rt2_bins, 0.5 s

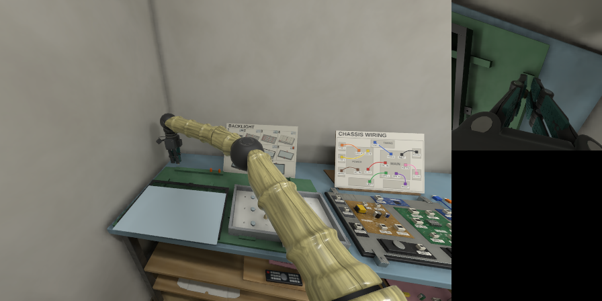R 937 177 87, 0 0 -100, 96 -28 1, 11. Base. Head -8 27. Camera 141 -12 544, 88 -12 -46, -13 -99 0

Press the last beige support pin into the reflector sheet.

0 71 58 136 128 128 128 241 128 128 128 128 128
